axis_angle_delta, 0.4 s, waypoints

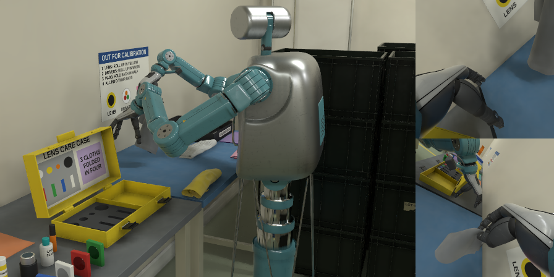R 578 -91 1076, 4 9 -99, 45 89 10, 0, tips 17 42 123, 24 56 125, 4 54 124. L 572 117 977, 5 0 -100, -100 7 -5, 95, tips 15 8 124, 21 -102 125, 4 -101 125. Base. Camera -279 1729 1462, 30 -92 -26, -95 -31 1

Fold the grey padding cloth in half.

right position: -0.3 -0.1 0.1; rotation: 0.00 -0.01 1.00 4.6; thumb: 0.1 2.3 -1.1; index: -0.4 -1.8 -0.8; middle: 0.1 -0.6 -0.4
left position: -0.2 0.0 0.0; gripper: 9.6; thumb: 0.0 0.3 0.0; index: 0.0 -0.2 0.0; middle: 0.0 -0.3 0.0
base: 0.0 0.0 0.0
